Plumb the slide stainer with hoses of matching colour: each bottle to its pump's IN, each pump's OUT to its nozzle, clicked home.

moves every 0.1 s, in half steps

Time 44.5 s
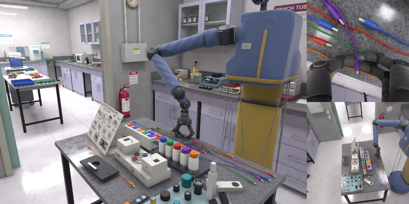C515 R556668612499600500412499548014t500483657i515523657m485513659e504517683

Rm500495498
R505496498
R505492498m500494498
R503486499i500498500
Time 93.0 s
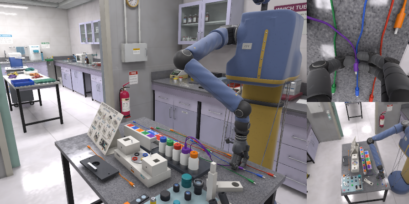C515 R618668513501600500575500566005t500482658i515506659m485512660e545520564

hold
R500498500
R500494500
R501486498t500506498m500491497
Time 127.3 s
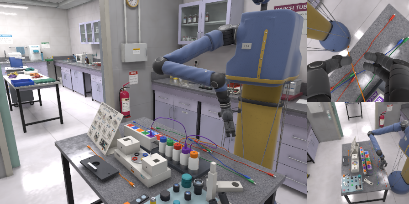C515 R617632548524597494475500403028t500474658i515525660m485524660e515534619

R503498499
hold
R502498501500498500500
R500496504500492500500
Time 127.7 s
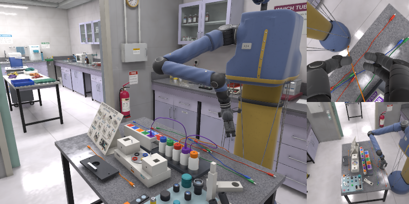C515 R617632548524597494476500403028t500474658i515525660m485524660e515534619

R498496508500482500500
R495508513499464502500
R495524518500450504500e497474476
R494538524500440504500e498460461
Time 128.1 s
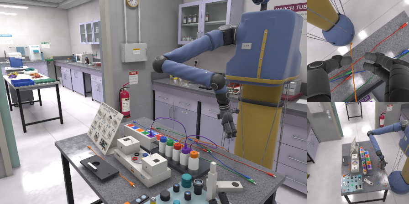C515 R616636551523597501506500400028t500474658i515525660m485524660e515532617

R492546525500436504500e505476464
R491548527500434504500e508498475
R493548530497434505500e512504477
R495544527497434505500
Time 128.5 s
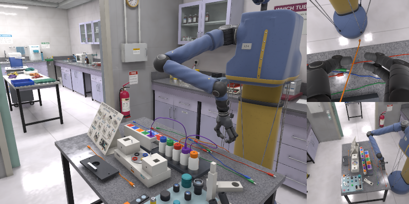C515 R613647557517598510552500415028t500474658i515525660m485524660e517529610

R499538524497434505500
R500534522495432504500
R501528521495432504500
R502520517495434504500e516494465
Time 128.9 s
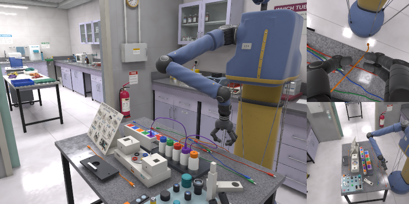C515 R612654562508599514587500451028t500474658i515525660m485524660e520530603

R506516514496434503500e514490464
R507510513496432503500e513490466
R508506511495432502500e512492472
R508500506495434502500e511490474
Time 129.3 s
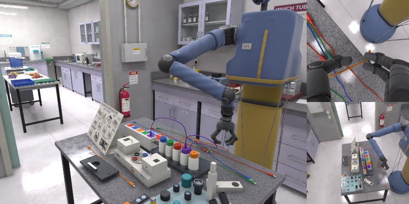C515 R613657565500599512600500500028t500474658i515525660m485524660e524528595

R509498505496434500500e508486477
R510494503496432500500e505482478
R508490502494432499500e505480482
R510488498494432499500
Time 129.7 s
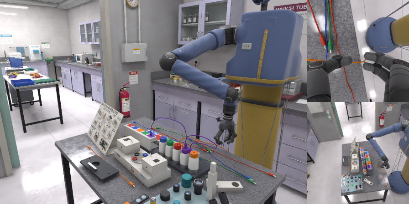C515 R614656565496600507587500549028t500474658i515525660m485524660e526525590

R511488497496434498500e497496501
R510488494497434496500e496500507
R508488493497432496500
R507490490497432496500
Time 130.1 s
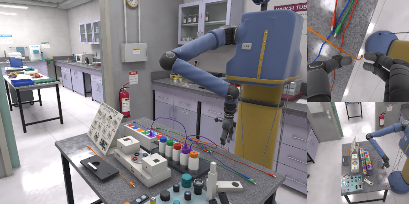C515 R616654563496600503552500586028t500474658i515525660m485524660e526523589

R508492488497432496500
R506496489497432496500
R506502489498434495500e491482504
R505508491498438495500
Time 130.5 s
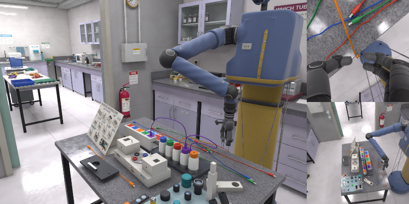C515 R617654561499600500504500600028t500474658i515525660m485524660e526520588

R503510490500446496500
R501512494501466498500
R502510496500486500500
R504506500498496499500
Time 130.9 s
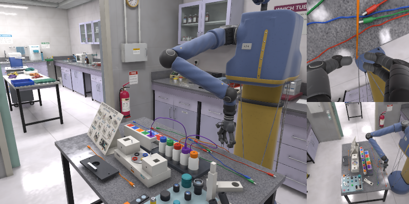C515 R617657560500600500482500598028t500474658i515525660m485524660e526520587

hold
R502498501500500500500
hold
R500498500500502500500
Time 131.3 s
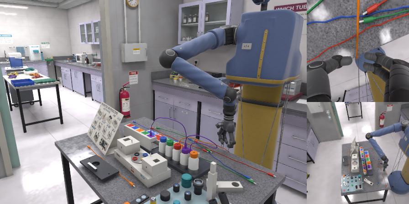C515 R617657560500600500482500598028t500474658i515525660m485524660e526520588

R495498497500512500500
R488496494500522500500
R483496493502526501500
R487498495502522501500
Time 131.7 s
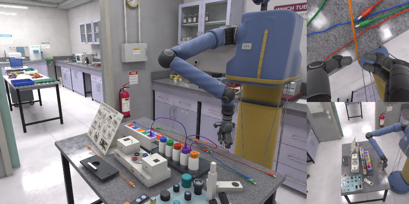C515 R613656559500600501497499600028t500474658i515525660m485524660e524520590

R495498497499514502500
hold
R503498499
hold
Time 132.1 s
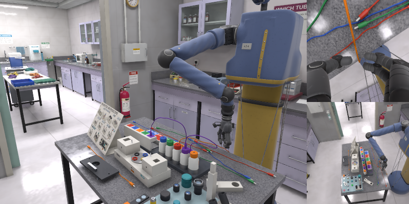C515 R613656558500600500501500600028t500474658i515525660m485524660e523520591

R503500499500496500500t500503500i500496500m500497500
R503504499500484500500t500505499i500498499m500497499
R503512499500470500500t500503500i500497500m500497500
R503516499500456500500t500503499i500498499m500498499e506494489
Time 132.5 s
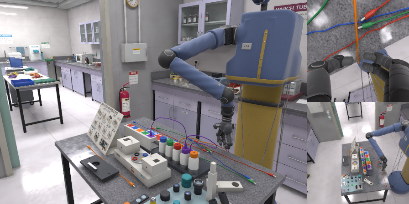C515 R613659558500600500485500599021t500478658i515522660m485522660e524520590

R503520499500450500500t500506497i500495498m500495498
R503522499500458500500t500499500i500499500m500499500
R502526501500472500500t500502499i500497499m500496499
R502526501500486500500t500496502i500502501m500502501
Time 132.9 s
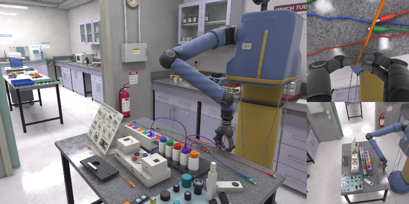C515 R613664558500600500459500591017t500480657i515519659m485519659e526521588

R504524502i500501501m500502501
R504520500e501522512
R503516499t500499501i500501501e496526521
Re495518518
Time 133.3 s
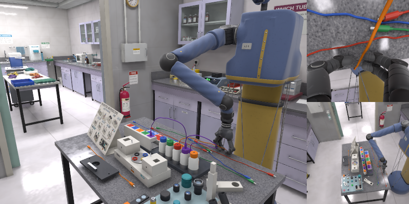C515 R613668558500600501458500591021t500478658i515520659m485521659e526525590

hold
hold
R503494504498514517500i500501501e520522483
R503484506494528533500t500499501
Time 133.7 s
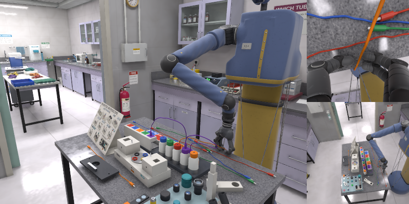C515 R613667559493600500465498594021t500478658i515521660m485521660e528528589

R506482505493532539500
R505482503493532539500
R504488502492528537500
R503490504495522531500e591506412
